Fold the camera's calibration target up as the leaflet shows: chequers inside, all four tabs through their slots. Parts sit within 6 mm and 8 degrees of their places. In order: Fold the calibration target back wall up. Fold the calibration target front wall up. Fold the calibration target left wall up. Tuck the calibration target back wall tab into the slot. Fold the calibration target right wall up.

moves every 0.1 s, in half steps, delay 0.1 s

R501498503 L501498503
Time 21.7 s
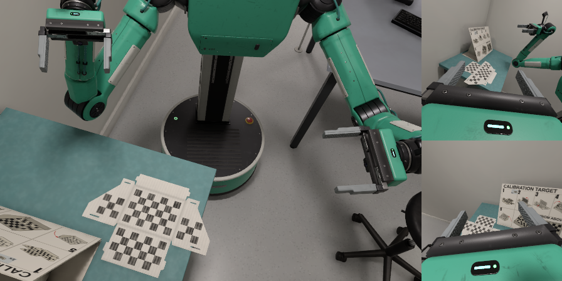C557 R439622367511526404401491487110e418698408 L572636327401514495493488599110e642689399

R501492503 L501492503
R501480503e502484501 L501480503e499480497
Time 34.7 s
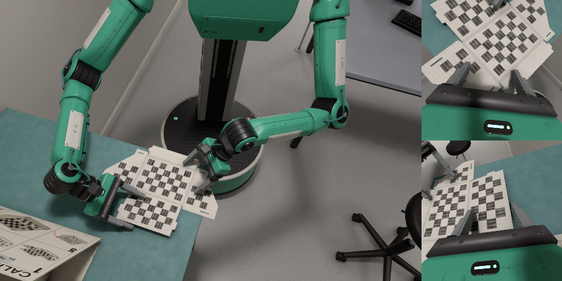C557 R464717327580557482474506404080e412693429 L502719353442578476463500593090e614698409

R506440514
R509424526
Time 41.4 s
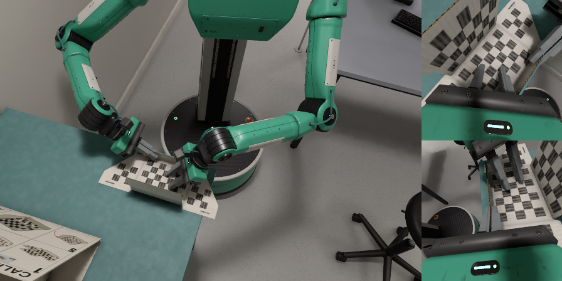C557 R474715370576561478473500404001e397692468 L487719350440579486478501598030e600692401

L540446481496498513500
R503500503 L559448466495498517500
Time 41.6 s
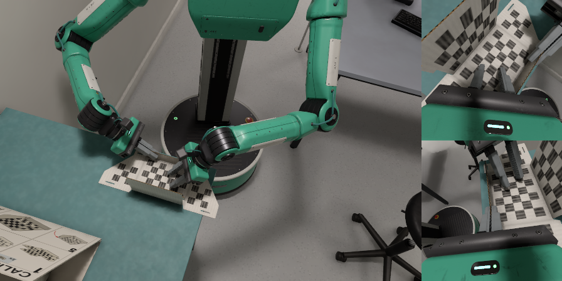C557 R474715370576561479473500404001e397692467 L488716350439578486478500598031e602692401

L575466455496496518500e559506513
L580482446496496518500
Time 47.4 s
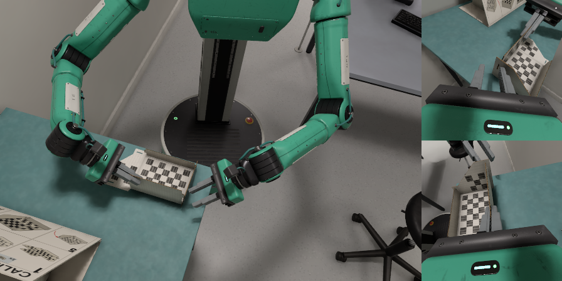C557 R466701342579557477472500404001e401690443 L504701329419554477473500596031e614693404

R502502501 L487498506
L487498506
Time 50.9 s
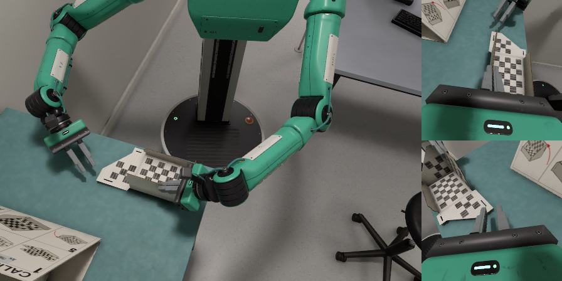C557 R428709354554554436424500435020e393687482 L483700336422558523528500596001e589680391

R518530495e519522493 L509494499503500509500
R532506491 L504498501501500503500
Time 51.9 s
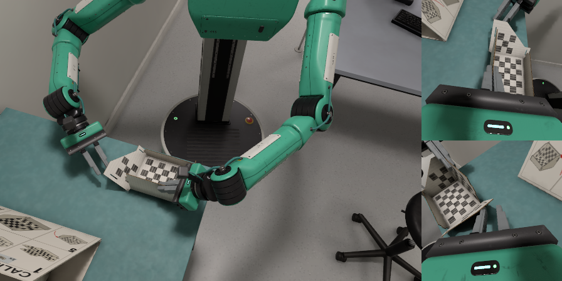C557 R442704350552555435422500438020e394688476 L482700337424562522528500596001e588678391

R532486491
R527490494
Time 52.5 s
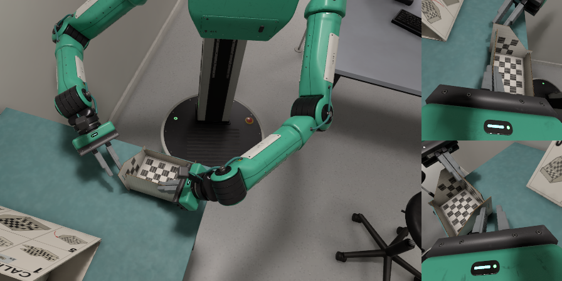C557 R450700347552555435422500438020e395690470 L482700337424562522528500596001e588678390

R518498497
R516498497
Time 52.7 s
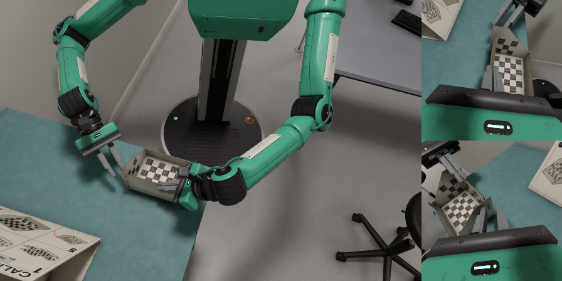C557 R452700347552555435422500438020e396691469 L482700337424562522528500596001e588678390

R511498499
hold
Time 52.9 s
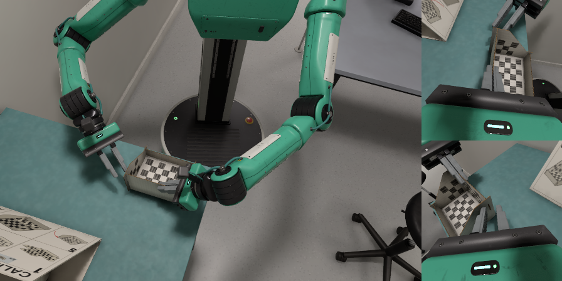C557 R453700347552555434422500438020e396691468 L482700337424562522528500596001e588678390

hold
R492498504 L499504502
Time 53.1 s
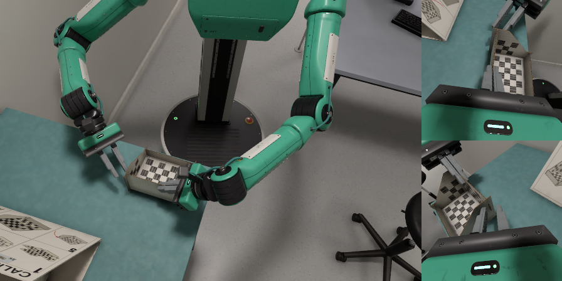C557 R454700347552555435422500438020e396691468 L482700337424562522528500596001e588678390

R481496507 L499500502500500500540
R479486506 L499498502500500500540
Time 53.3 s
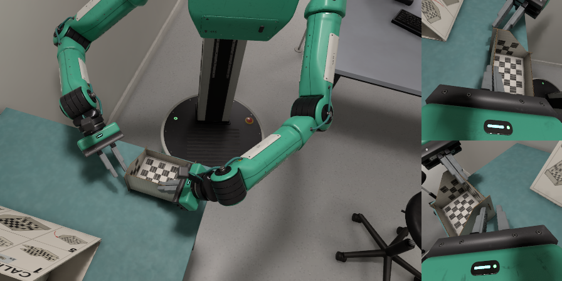C557 R453700347552555435422500438020e396691469 L482700336425562522528500596001e588678390

R486474506 L501494503499498502540
R489460507 L508480502499498502524
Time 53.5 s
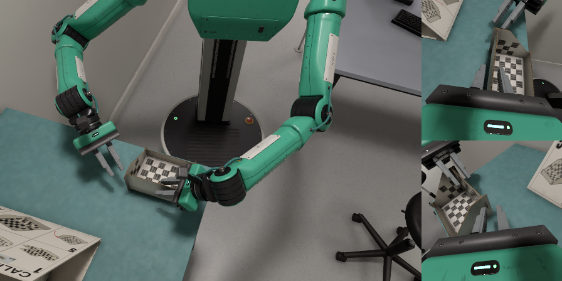C557 R450698347552555435422500438020e395690470 L482700336425562522528500596037e588678390

R488450511500502500540 L517464499
R488444517499504502540 L530442499500498500500
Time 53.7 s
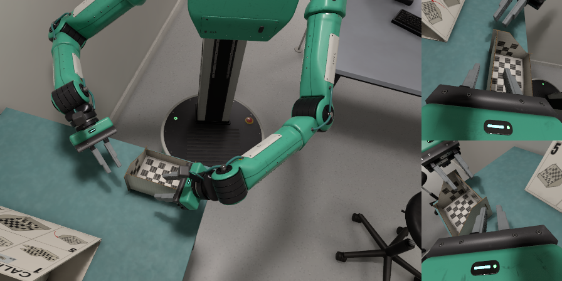C557 R449694348552555435422500438024e393688470 L483698336424562521527500596050e589678390

R489442522501508503540 L544430499499494502530
R494442525502510501524 L560430509499486502500
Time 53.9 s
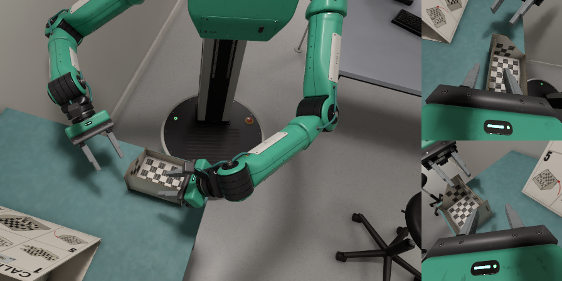C557 R448688350551555434421500439067e391685470 L486692336424562520526500597060e592676389

R495446528502510501500e490486505 L573436515501480503500e579514510
R498454525501508503500e492490504 L579444521501476504500e584522520
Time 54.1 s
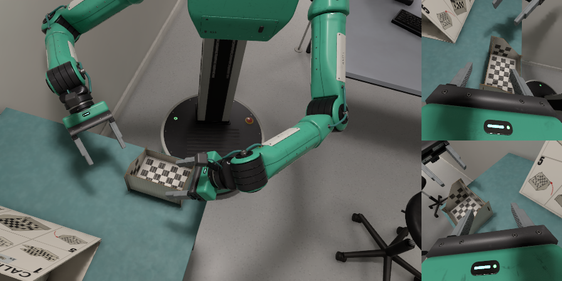C557 R447682352548556432418500442080e389683472 L492685337422561515520501598080e599676389

R498462520501508503500 L579448521500474506500
R497472516502506501500 L576452520501474504500
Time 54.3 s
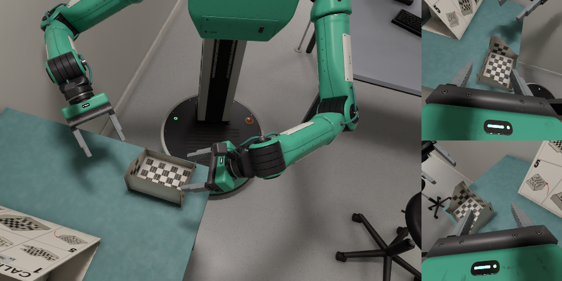C557 R446678355545556431417500445080e389682472 L501679339420560508511501599080e608678391

R498480512502504501500 L567458519501476504500
R500488506 L551468516501482504500
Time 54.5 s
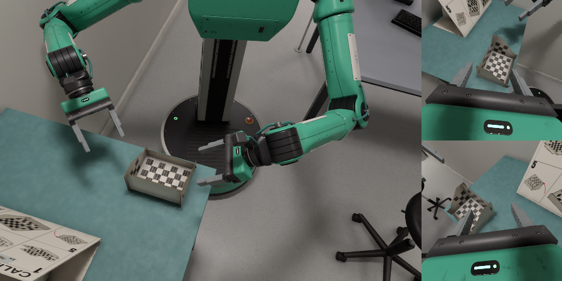C557 R446675356544557431415500447080e388681473 L508674341419559500501501600080e617680394

L538478512501488503500
L519486506
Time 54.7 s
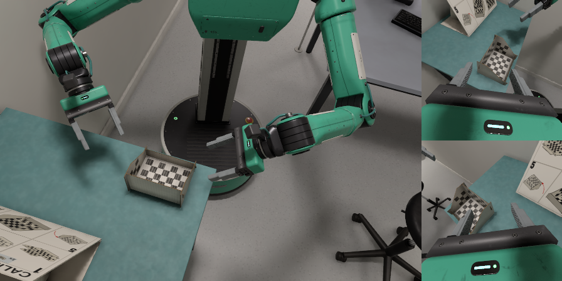C557 R446674356543557430415500447080e388680473 L513671343418557495495501600080e624680396

hold
L501498503500500500500
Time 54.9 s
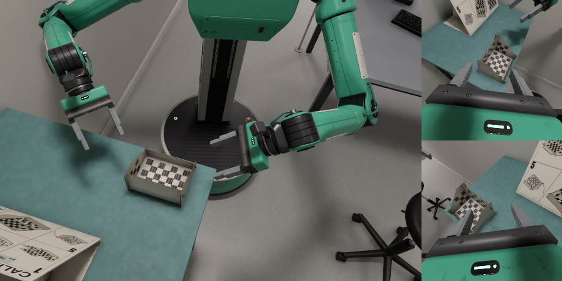C557 R446674356543557430415500447080e388680473 L515670343418557494493500600080e626680397

hold
hold
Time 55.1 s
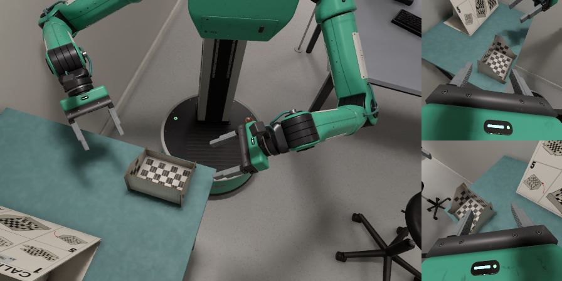C557 R446675356543557430415500447080e388680473 L515670343418557494493500600080e626680397

hold
hold
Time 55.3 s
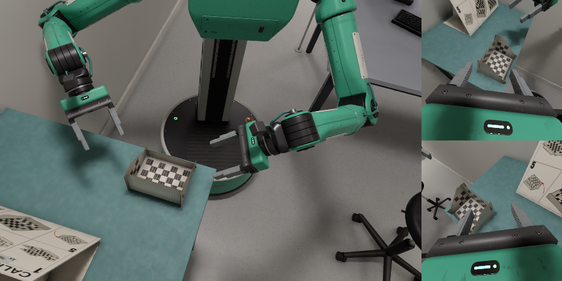C557 R446674356543557430415500447080e388680473 L515670343418557494493500600080e626680397

hold
hold
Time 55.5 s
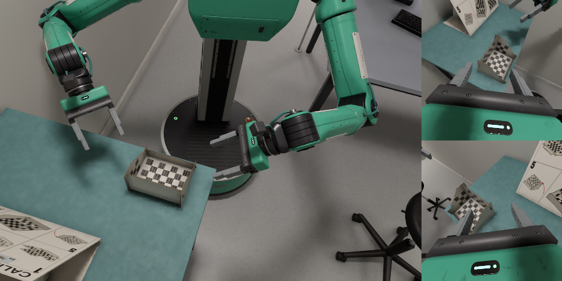C557 R446674356543557430415500447080e388680473 L515670343418557494493500600080e626680397

hold
hold
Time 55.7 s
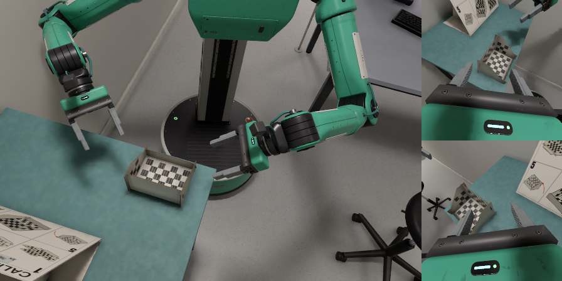C557 R446674356543557430415500447080e388680473 L515670343418557494493500600080e626680397

hold
hold
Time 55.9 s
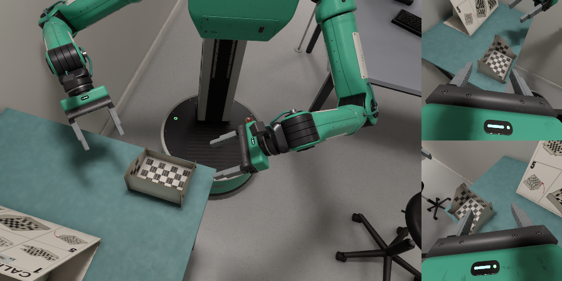C557 R446674356543557430415500447080e388680473 L515670343418557494493500600080e626680397

done
